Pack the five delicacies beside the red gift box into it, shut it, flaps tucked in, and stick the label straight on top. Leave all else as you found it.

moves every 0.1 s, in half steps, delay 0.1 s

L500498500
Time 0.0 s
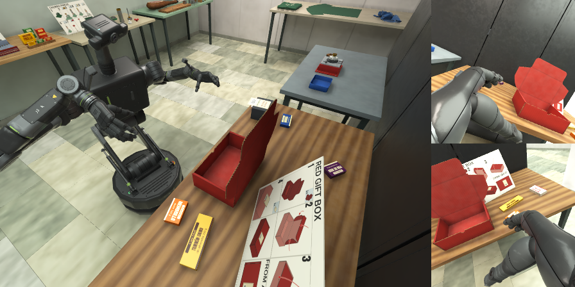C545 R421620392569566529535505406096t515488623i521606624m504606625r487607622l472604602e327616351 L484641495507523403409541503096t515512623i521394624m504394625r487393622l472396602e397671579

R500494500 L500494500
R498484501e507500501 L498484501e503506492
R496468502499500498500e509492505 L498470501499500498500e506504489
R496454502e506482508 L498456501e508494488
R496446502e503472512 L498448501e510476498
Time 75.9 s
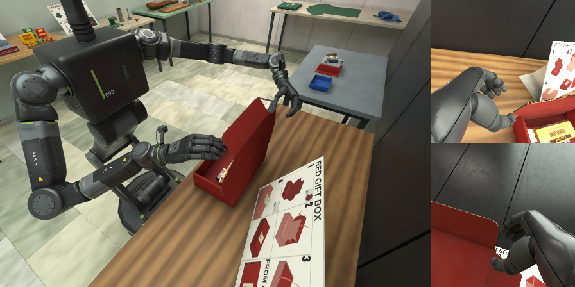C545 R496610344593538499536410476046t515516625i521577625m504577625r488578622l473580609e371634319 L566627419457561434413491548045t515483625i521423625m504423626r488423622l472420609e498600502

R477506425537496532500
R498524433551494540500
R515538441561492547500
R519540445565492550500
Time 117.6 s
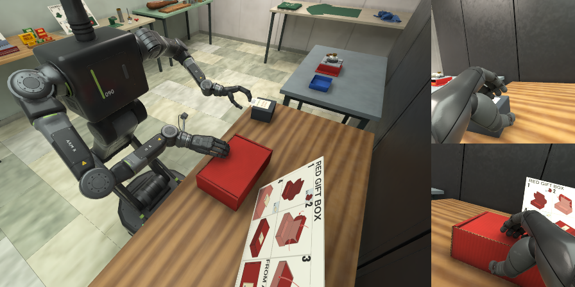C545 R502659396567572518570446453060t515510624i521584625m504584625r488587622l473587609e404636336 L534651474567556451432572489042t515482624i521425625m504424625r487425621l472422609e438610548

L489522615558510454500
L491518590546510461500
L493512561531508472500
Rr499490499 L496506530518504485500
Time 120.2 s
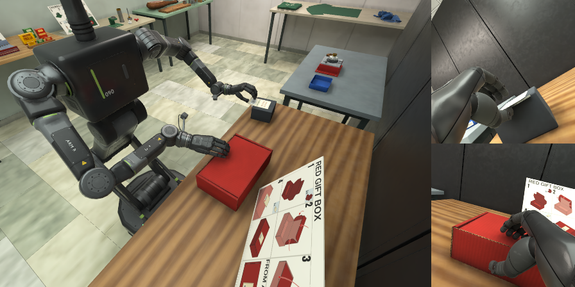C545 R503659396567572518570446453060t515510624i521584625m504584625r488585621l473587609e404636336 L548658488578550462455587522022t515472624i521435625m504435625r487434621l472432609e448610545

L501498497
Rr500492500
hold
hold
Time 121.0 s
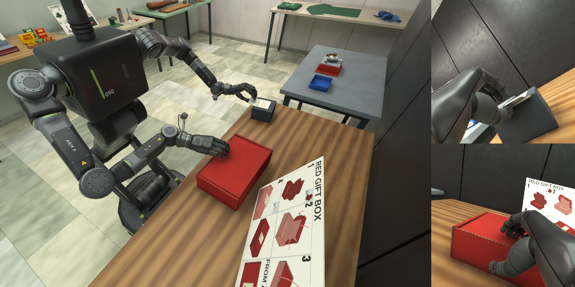C545 R502659396567572518570446453060t515510624i521584625m504584625r488585621l473587609e404636336 L548658488578550462455587522015t515468624i521438625m504438625r487438621l472436609e448610545

Lt500495500i500504500m500504500r500504500l500505500
Lt500495500i500504500m500504500r500504500l500505500
Lt500495500i500505500m500505500r500504500l500505500
Lt500495500i500505500m500505500r500504500l500505500
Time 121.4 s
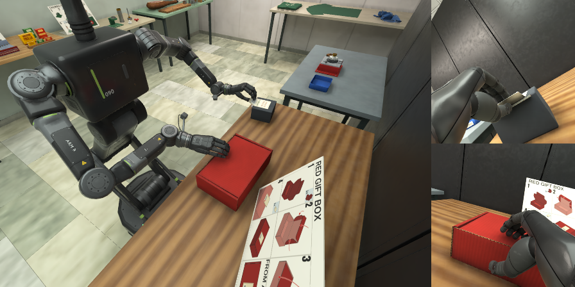C545 R502659396567572518570446453060t515510624i521584625m504584625r488585621l473587609e404636336 L548658488578550462455587522005t515462625i521443625m504443625r487442621l472442609e448610545

Lt500495500i500505500m500505500r500504500l500504500
Lt500498500i500503500m499500500r500505500
Rr499492500 Lt500494498i500502499m500500499r500505500l500503500e509492500
Lt501490496i500503498m500501499e527474501
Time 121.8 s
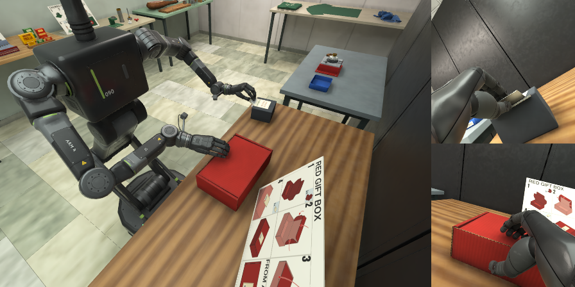C545 R502659396567572518570446453060t515510624i521584625m504584625r488585622l473587609e404636336 L548658488578550462455587522000t515460625i521447626m504446625r487448622l472447609e448610545

Lt501489496i500504498r501502499e544458500
Lt501489496m500503499r501502499e551454496
L503500497t501491497i499505498e552452494
Lr500501499e550456490
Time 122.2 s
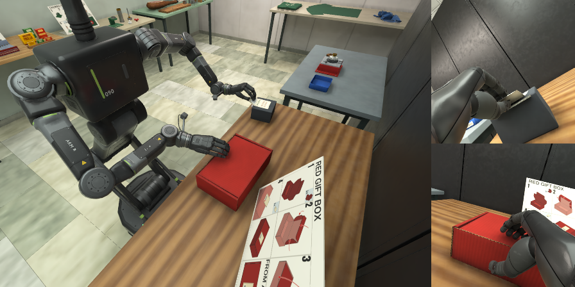C545 R502659396567572518570446453060t515510624i521584625m504584625r487585622l473587609e404635336 L548658488578550462455587522000t515458624i521446625m504446625r488448622l472449609e454604545

Le545464488
Le536472488
Le530478488
Le527484488
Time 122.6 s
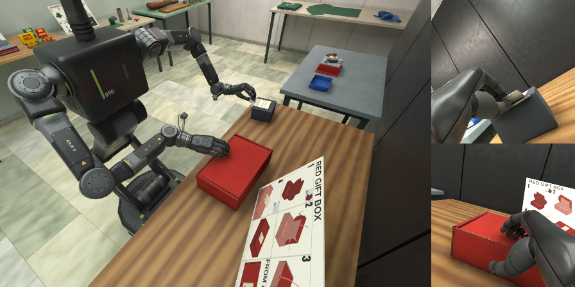C545 R502659396567572518570446453060t515510624i521584625m504584625r487585622l473587609e404636336 L548658488578550462455587522000t515458624i521447625m504447625r487448621l472449609e464595543

hold
Le516486493
L501498497
R500490496 L490496502
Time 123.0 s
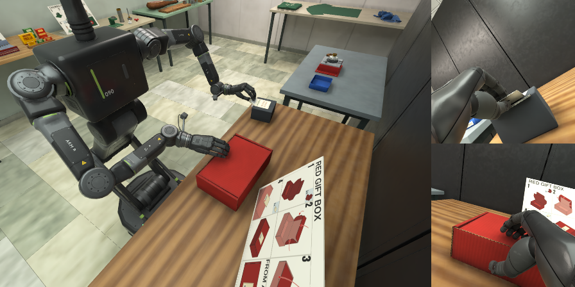C545 R502659396567572518570446453060t515510624i521584625m504584625r487585622l473587609e404635336 L548658488578550462455587522000t515458624i521447625m504447625r487448621l472449609e466593542

R503470492501496502500 L476492509
R512450474496486502500e511458462 L457490517
R526440451490474502500r500501500e511428433 L446486522
R538446425485462505500r501506500e507402413 L443482524
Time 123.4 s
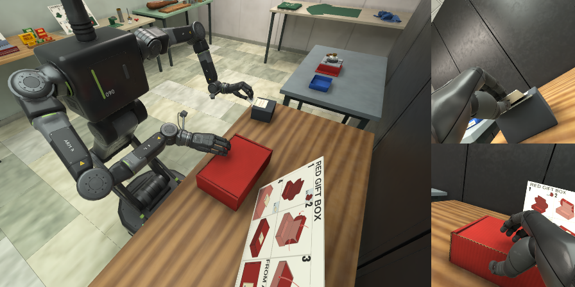C545 R504654394566573521573446458060t515510624i521584625m504584625r487577622l473587609e404633334 L543657490578550462455587522000t515458624i521446625m504446625r488449621l472449609e468589542

R547458410480450505500r501507500e501386411 L441474525
R552466402477444506500e504372421 L444458526e516434491
R554468396476442505500e514360439 L445440525e515420484
R553466399477444506500 L455434523
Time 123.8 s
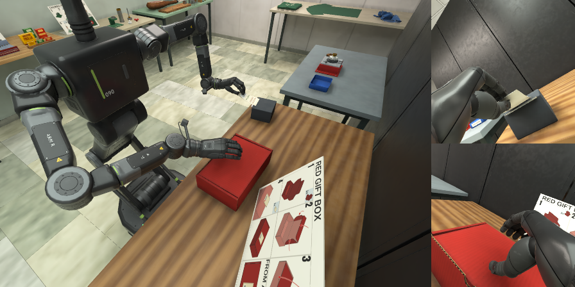C545 R512647378555578529583445490060t515510624i521584625m504584625r488584622l473587609e405613318 L532651495578550462455587522000t515458624i521446625m504446625r488449621l472449609e471578540

R551468400478446506500 L464442517
R544470414480454505500 L478462510
R532476435486466502500
R517484461490478502500 L496494500
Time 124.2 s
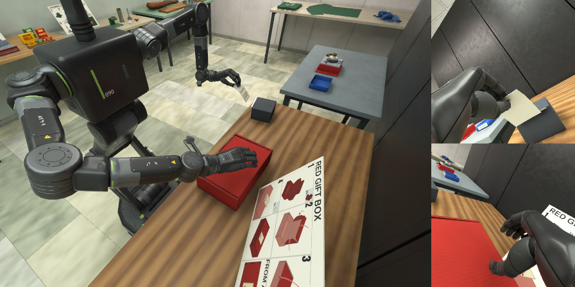C545 R522641360541584534582449527060t515510624i521584625m504584625r488585622l473587609e413585315 L526642499578550462455587522000t515458624i521446625m504446625r488449621l472449609e474565537

hold
hold
hold
hold
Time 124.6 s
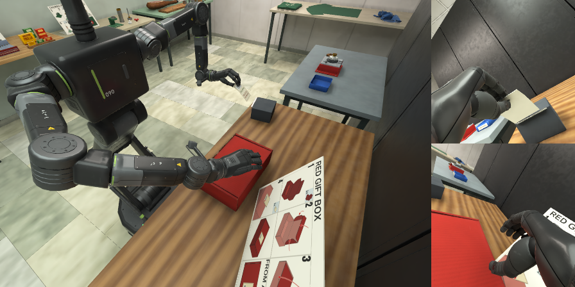C545 R522641358539585534581450532060t515510624i521584625m504584625r488585622l473587609e415583316 L526642498578550462455587522000t515458624i521446625m504446625r488449621l472449609e474565537

hold
Lt500491497i500505499m501504498
R500498500
hold
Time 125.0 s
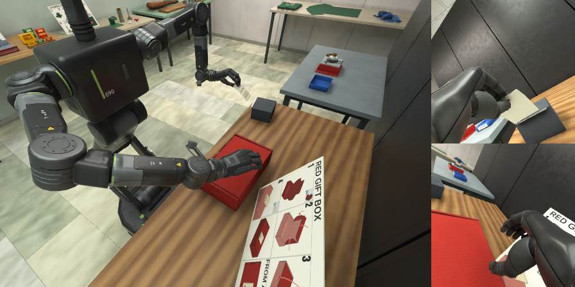C545 R523641358539585534581450532060t515510624i521584625m504584625r488585622l473587609e415583316 L526642498578550462455587522000t515458624i521446626m504447625r488449621l472449609e474565537

hold
hold
R507504510 L491494471500502500500
R515508519 L487492438500504500500
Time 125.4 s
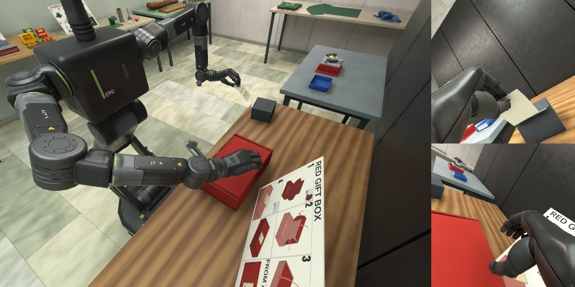C545 R523641358539585534581450532060t515510624i521584625m504584625r488585622l473587609e415583316 L526642498578550462455587522000t515458624i521446626m505447625r488449621l472449609e474565537

R515508518 L479488397500508500500
L477488374499510498500
L473486359499512498500
R497498499 L472484352499512498500
